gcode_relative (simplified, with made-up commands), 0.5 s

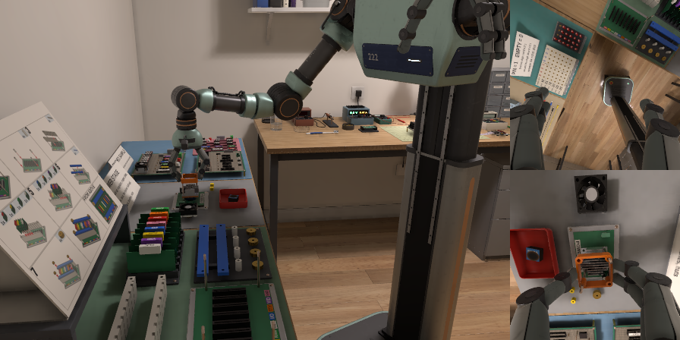R 549 -376 89, 0 0 -100, 92 -39 0, 46, tips 0 -32 145, 12 31 147, -12 31 147. L 411 362 495, 0 0 -100, 0 -100 0, 126, tips 0 75 145, 12 -74 147, -12 -74 147. Base. Camera 948 782 526, -45 -83 -33, -88 48 0

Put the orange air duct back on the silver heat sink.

T1 G91 G1 X0.0 Y0.1 Z-11.9 A0.0 B0.0 C0.0 S30.7
